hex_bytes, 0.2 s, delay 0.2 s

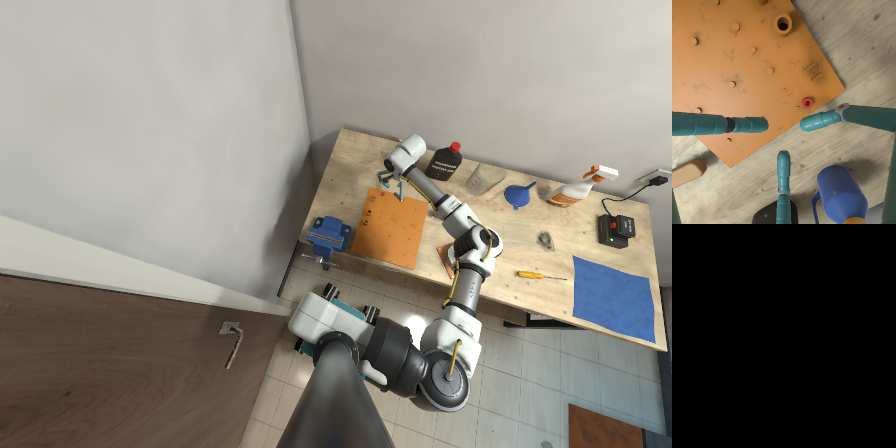R 246 1005 540, 0 100 -1, -8 1 100, 39, tips 0 -25 167, 23 13 167, -23 13 167. Base. Camera 1096, 0 93 36, 100 0 0

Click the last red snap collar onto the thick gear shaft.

8278309478067E97DFC6A800800800800800800800800800800800800
